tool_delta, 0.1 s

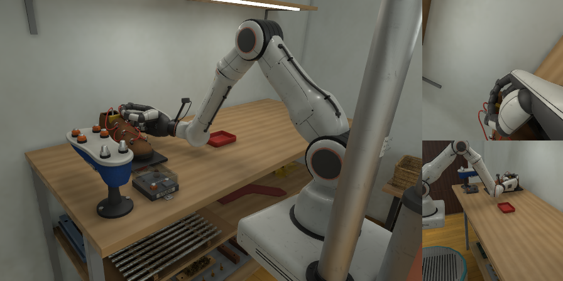R -320 311 1004, -91 -16 -37, -38 4 92, 0, tips 27 55 155, 31 74 157, 9 64 89, -15 61 79, -31 60 72. Base. Camera 445, 2 37 93, 100 -4 0

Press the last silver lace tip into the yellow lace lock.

R491501499500500500500t499513494i498489493m500500500r500500500l501500500 B500500500
